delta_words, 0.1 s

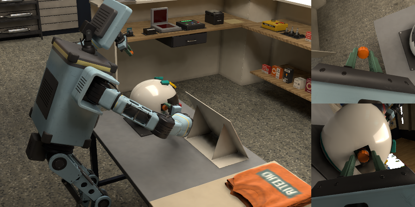R 63 979 2041, -49 -1 87, 16 -98 8, 45. L -166 773 2475, 46 79 41, 6 44 -90, 30. Base. Camera 1139, 0 42 91, 100 0 0

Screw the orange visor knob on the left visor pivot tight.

R right 1 down 1 away 1 tipaway 5 tipright 9 L close 13 B500500500
